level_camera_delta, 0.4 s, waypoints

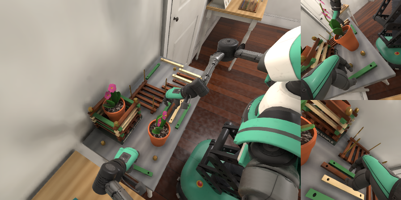R 106 663 473, 0 100 1, -85 -1 53, 11, tips 15 28 124, 15 66 125, 6 43 74, -10 40 66, -21 39 59. L -73 672 180, 0 100 -1, -39 0 -92, 11, tips 15 -29 124, 15 -65 125, 6 -43 74, -10 -40 66, -21 -39 60. Base. Camera 1514, 0 79 61, 100 0 0

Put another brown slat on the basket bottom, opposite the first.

R501507498500500499499t500500500i500499500m499500500r500500500l500500500 L500500500500500500501t500500500i500499500m500499500r500500500l500500499 B500500500
